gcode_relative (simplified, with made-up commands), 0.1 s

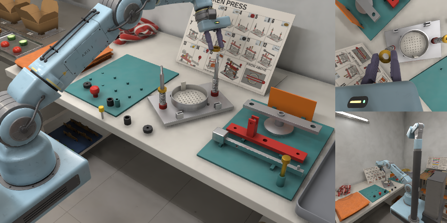R 685 -193 1056, -29 -50 -82, -87 50 0, 27. Base. Camera -251 -755 1580, 63 51 -59, 62 -78 -2

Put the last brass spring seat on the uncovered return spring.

G91 G1 X-2.5 Y-3.6 Z-5.0 A0.3 B0.0 C0.0 S0.4
